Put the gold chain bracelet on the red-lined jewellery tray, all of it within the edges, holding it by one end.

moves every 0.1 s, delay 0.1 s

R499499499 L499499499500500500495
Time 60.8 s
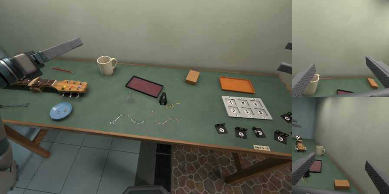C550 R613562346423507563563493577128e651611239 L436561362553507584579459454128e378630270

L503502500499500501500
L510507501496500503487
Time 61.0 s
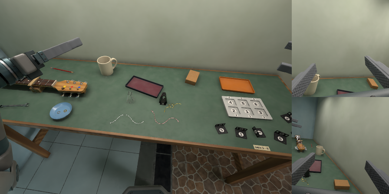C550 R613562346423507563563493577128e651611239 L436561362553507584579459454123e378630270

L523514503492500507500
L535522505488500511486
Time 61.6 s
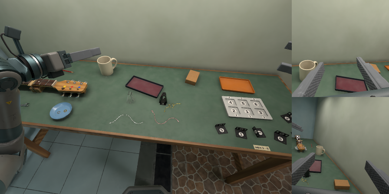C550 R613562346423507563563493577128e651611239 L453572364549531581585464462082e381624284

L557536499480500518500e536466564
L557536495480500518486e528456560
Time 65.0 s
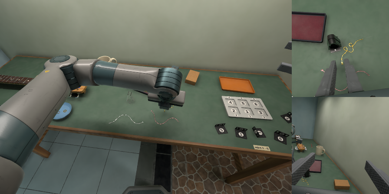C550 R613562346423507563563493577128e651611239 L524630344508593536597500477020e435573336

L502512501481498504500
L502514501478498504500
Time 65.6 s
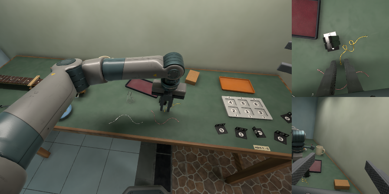C550 R613562346423507563563493577128e651611239 L525637344501600505598500480020e439576336

L499505499
L499504499
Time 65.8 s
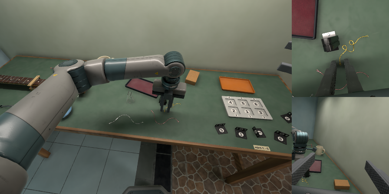C550 R613562346423507563563493577128e651611239 L525638344500600500598500480020e441577336

L499504499
L499504500
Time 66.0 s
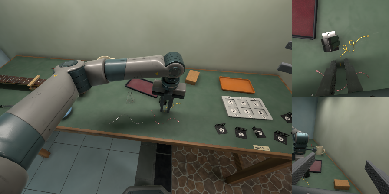C550 R613562346423507563563493577128e651611239 L525639344500600500598500480020e441577336

L499504500
hold
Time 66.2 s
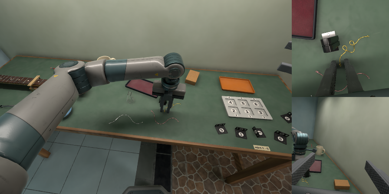C550 R613562346423507563563493577128e651611239 L525640344500600500598500480020e441578336

L499501499
hold
L499501499500499500500
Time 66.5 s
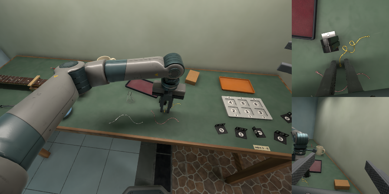C550 R613562346423507563563493577128e651611239 L525640345500600500598500480020e441578336

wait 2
L499501499500500500500
L499501499500500500486
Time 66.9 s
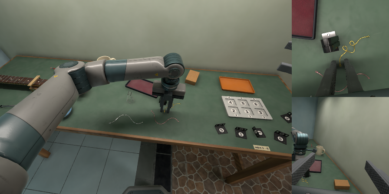C550 R613562346423507563563493577128e651611239 L525640345500600500598500481020e441578336

hold
hold
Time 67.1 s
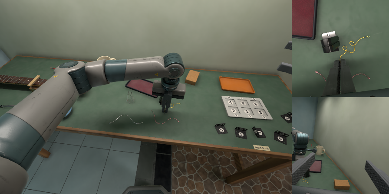C550 R613562346423507563563493577128e651611239 L525640345500600500598500481004e441578336

L499501499500500500497
hold
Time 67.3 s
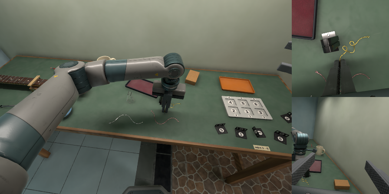C550 R613562346423507563563493577128e651611239 L525640345500600500598500481004e441578336

hold
L499499499500500500508
L499496499
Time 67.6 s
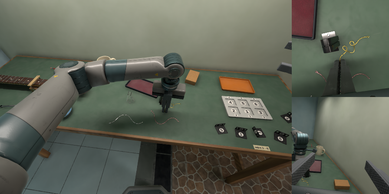C550 R613562346423507563563493577128e651611239 L525640345500600500598500481003e441578336

L499488499502500500500
L499479499504500499500
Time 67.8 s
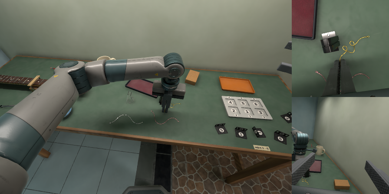C550 R613562346423507563563493577128e651611239 L525639345500600500598500481004e441578336

L500468499508500498500
L501459501511500498500
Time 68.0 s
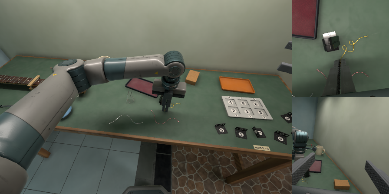C550 R613562346423507563563493577128e651611239 L525636344500600502598500481004e440576336

L503449503514500497500
L505442505516500497500
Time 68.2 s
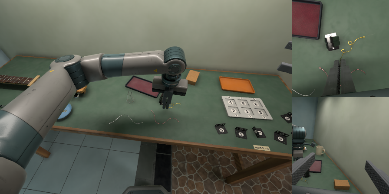C550 R613562346423507563563493577128e651611239 L525630345502600509598500481004e440573337

L507436507518500497500e502449506
L508432508519500496500e505439505
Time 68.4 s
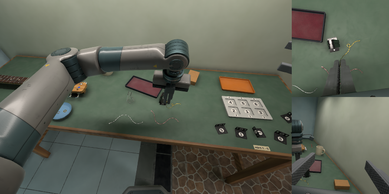C550 R613562346423507563563493577128e651611239 L526620346504598518598500481004e440567338

L509430509519500496500e506438502
L508431510517500497500e507444499
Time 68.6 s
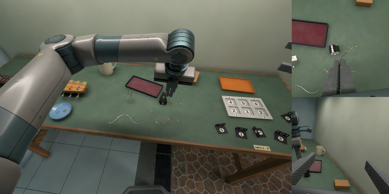C550 R613562346423507563563493577128e651611239 L528609347506596529598500481004e440558338

L505434513512500498500
L500438516507500499500e500450495
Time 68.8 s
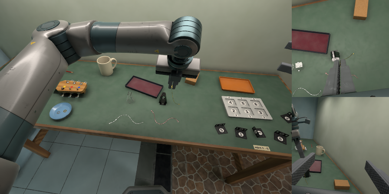C550 R613562346423507563563493577128e651611239 L529598349507592538598500481004e441548339

L493445521e490452494
L486454525e484460494
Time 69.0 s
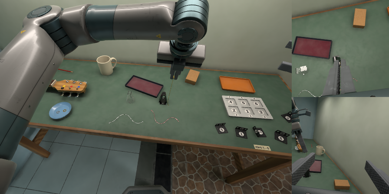C550 R613561346423507563563493577128e651611239 L529588352508591541598500481004e441540338

L479468530e478476495
L474481535
